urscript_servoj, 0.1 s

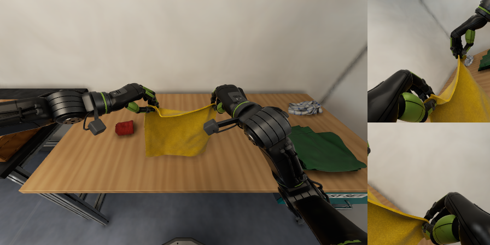R joints 41 23 -29 137 9 -91 34, 494 -108 1120, 61 11 -79, 77 15 62, 0, tips 17 45 122, 20 58 125, 2 48 126, -13 47 122, -27 49 109. L joints 116 64 -117 122 61 -8 38, 488 108 1114, 39 -47 -79, -52 60 -61, 0, tips 20 -45 122, 22 -61 126, 4 -58 125, -12 -53 122, -28 -55 109. Torso joints 430. Base. Head 0 43. Camera 105 1 1404, 73 0 -68, 0 -100 0
servoj([0.7240, 0.4039, -0.5043, 2.3859, 0.1657, -1.5825, 0.5962]) # right
rq_move(255) # right
set_thumb([0.017, 0.045, 0.122]) # right
set_index([0.020, 0.058, 0.125]) # right
set_middle([0.002, 0.048, 0.126]) # right
set_ring([-0.013, 0.047, 0.122]) # right
set_little([-0.027, 0.049, 0.109]) # right
servoj([2.0303, 1.1141, -2.0504, 2.1271, 1.0700, -0.1418, 0.6585]) # left
rq_move(255) # left
set_thumb([0.020, -0.045, 0.122]) # left
set_index([0.022, -0.061, 0.126]) # left
set_middle([0.004, -0.058, 0.125]) # left
set_ring([-0.012, -0.053, 0.122]) # left
set_little([-0.028, -0.055, 0.109]) # left
set_torso([0.430])
set_base([0.000, 0.000, 0.0000])
set_head([-0.0014, 0.7506])

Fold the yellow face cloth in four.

servoj([0.6467, 0.4342, -0.5047, 2.3821, 0.1268, -1.5090, 0.6040]) # right
set_thumb([0.019, 0.068, 0.110]) # right
set_index([0.020, 0.043, 0.119]) # right
set_middle([0.005, 0.039, 0.120]) # right
set_ring([-0.013, 0.048, 0.122]) # right
servoj([1.8853, 1.1244, -1.9544, 2.1167, 0.9632, -0.1475, 0.6954]) # left
set_thumb([0.019, -0.065, 0.111]) # left
set_index([0.020, -0.043, 0.118]) # left
set_middle([0.005, -0.050, 0.121]) # left
set_little([-0.028, -0.056, 0.109]) # left
